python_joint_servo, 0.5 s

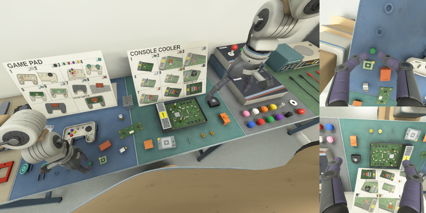R joints -37 136 40 129 -61 22 75, 307 -326 270, 0 0 -100, 0 100 0, 126, tips 0 -74 146, 0 74 147. L joints 76 41 -110 122 -70 -25 11, 257 260 43, 0 0 -100, 93 37 0, 19, tips 0 18 146, 0 -17 147. Torso joints 631. Base. Camera 84 -18 628, 53 -14 -84, -25 -97 0
right.servo_j([-0.638, 2.375, 0.691, 2.257, -1.064, 0.387, 1.303])
right.gripper.move(0.126)
right.move_thumb(0.000, -0.074, 0.146)
right.move_index(0.000, 0.074, 0.147)
left.servo_j([1.324, 0.709, -1.920, 2.131, -1.220, -0.430, 0.186])
left.gripper.move(0.019)
left.move_thumb(0.000, 0.018, 0.146)
left.move_index(0.000, -0.017, 0.147)
torso.move(0.631)
base.move(0.000, 0.000, 0.000)

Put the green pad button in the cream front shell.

left.servo_j([1.257, 0.697, -1.933, 2.051, -1.157, -0.473, 0.105])
left.gripper.move(0.023)
left.move_thumb(0.000, 0.020, 0.146)
left.move_index(0.000, -0.020, 0.147)
